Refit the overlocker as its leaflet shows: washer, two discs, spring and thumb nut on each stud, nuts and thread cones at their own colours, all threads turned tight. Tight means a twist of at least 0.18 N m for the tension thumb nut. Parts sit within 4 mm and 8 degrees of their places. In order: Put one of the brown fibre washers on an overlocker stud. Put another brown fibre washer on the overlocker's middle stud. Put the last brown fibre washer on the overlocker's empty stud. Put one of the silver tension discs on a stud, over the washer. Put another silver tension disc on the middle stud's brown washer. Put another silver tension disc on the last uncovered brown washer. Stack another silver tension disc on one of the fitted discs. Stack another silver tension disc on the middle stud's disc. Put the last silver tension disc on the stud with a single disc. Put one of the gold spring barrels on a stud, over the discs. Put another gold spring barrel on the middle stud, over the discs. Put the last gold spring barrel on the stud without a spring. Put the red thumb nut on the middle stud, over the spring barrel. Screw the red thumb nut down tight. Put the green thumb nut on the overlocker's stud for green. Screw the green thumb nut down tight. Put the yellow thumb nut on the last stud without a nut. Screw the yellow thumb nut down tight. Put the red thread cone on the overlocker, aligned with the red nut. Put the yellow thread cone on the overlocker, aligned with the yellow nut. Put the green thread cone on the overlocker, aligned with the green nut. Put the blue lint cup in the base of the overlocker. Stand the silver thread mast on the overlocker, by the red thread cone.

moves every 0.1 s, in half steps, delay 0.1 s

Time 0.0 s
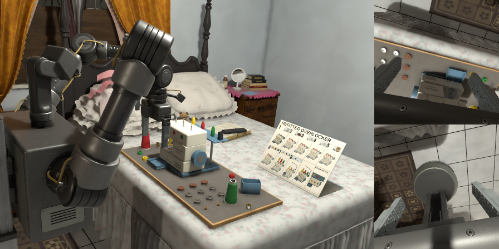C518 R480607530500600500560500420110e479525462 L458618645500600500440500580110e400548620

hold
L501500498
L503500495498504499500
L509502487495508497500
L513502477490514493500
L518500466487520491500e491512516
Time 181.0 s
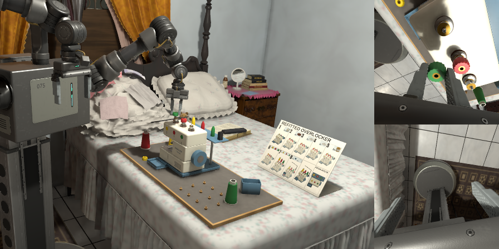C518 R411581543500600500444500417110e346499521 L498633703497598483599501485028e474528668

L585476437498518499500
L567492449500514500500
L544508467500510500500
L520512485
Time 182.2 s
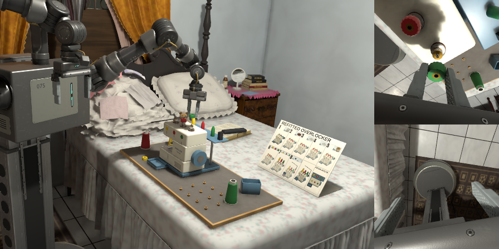C518 R411581543500600500444500417110e346499521 L515632690495598483596500473028e478532664

L500548500
L500540500
L500524500
L498512499
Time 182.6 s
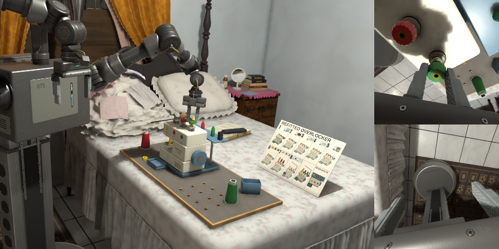C518 R411581543500600500444500417110e346499521 L515640690495598483596501473028e481537664

hold
hold
L500504500500530500500
L500504500500558500500
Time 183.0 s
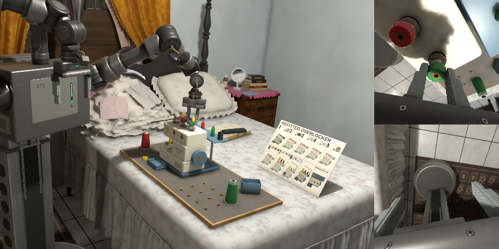C518 R411581543500600500444500417110e346499521 L515641690495598483596500472028e481538664

L500504500500574500500
L502504501500576500500
L502504501500576500500
L502504501500576500500
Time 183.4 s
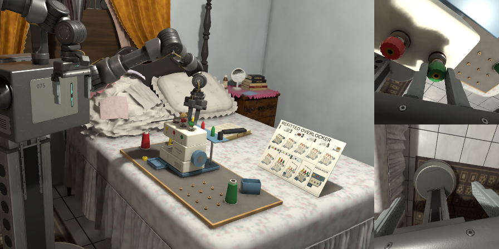C518 R411581543500600500444500417110e346499521 L515641690488598487575500434028e483542660

L502504501500576500500
L502504501500572500500
L500504500500546500500
L500504500500520500500
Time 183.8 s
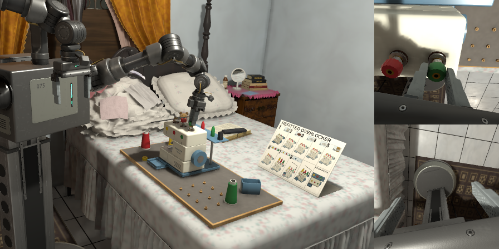C518 R411581543500600500444500417110e346499521 L515641690483598495529500404028e485547652

hold
hold
hold
L502504501500500500512
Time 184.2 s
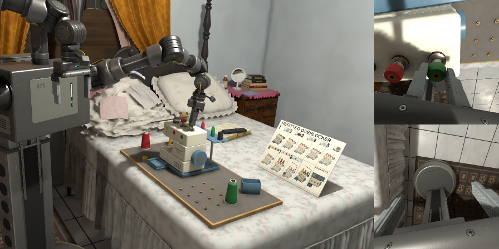C518 R411581543500600500444500417110e346499521 L515641690482598496525500403028e486547652

hold
hold
hold
L497500501502480497500
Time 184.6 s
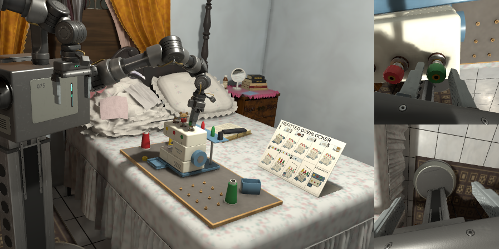C518 R411581543500600500444500417110e346499521 L515642690482598496525500403040e486548652

L497500501503446492500e488468511
L498500499505418489500
L498500499508408488500
L500502500510406490500
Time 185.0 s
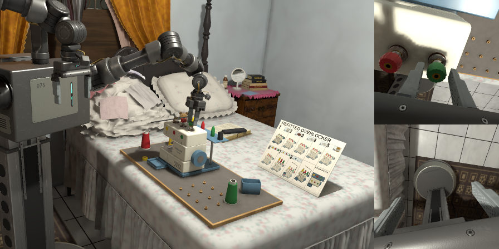C518 R411581543500600500444500417110e346499521 L515641690492599493567500426040e483542653

L501500498511406491500
L501500498512404493500
L500500500511406498500
L500502500507406500500
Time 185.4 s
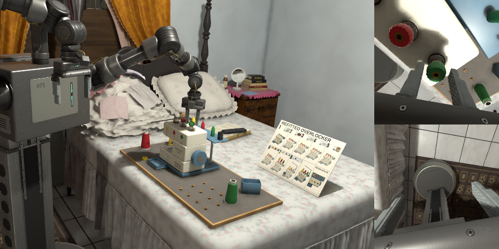C518 R411581543500600500444500417110e346499521 L515641690500600498599500483040e480537651

L500502500503406499500
L500502500503406499500e486476517
L500502500500406500500
L500502500500406500500
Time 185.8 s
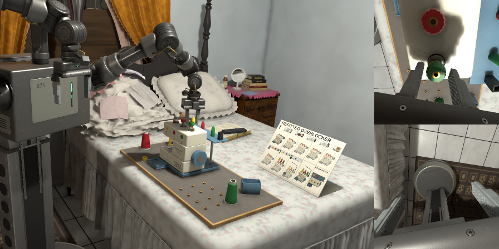C518 R411581543500600500444500417110e346499521 L515641690501600500592500539040e479535652

L497502501500406500500
L498502499500426500482
L500500500500460500500
hold
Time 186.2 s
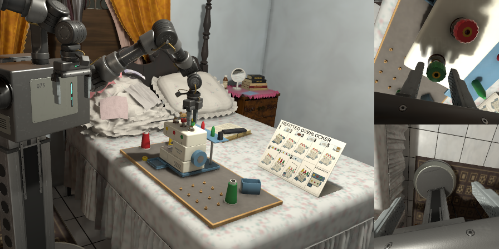C518 R411581543500600500444500417110e346499521 L515641690501600500555499584040e477531656

L500502500
hold
hold
L500502500500526500500
L500502500500572500490
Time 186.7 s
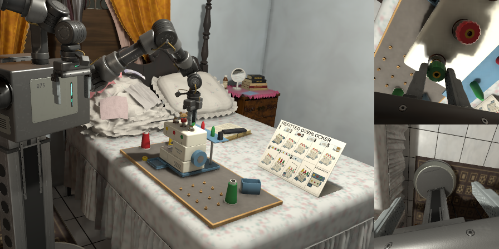C518 R411581543500600500444500417110e346499521 L515641690501600500554500584029e477531656

L500502500500610500500
L500502500500624500500
L500502500500624500500
L500502500500624500500
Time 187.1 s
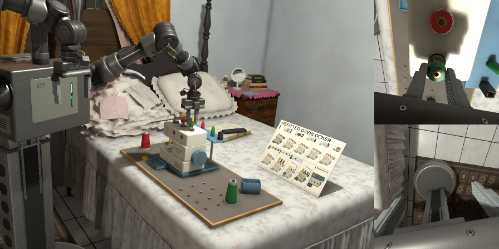C518 R411581543500600500444500417110e346499521 L515641690500600500594500534029e479535652

L500502500500626500500e508518481
L500502500500626500500
L500502500500626500500
L500502500500626500500
